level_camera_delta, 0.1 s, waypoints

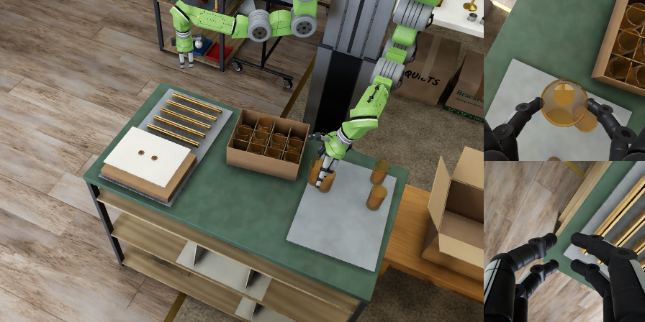R -194 1335 1544, 0 100 0, 20 0 -98, 15, tips 19 -15 146, 18 15 147, -18 15 146, -18 -15 147. L 293 1247 949, -43 90 -1, -2 0 100, 126, tips 18 98 131, 18 -104 128, -18 -33 148, -18 34 148. Base. Camera 1482, 3 79 61, 100 -3 0

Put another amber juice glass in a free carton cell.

R500500500500499500499t500500500i500500500m500501500r500500500 L439500543500496501500t500500500m500517497r500482497 B500500500
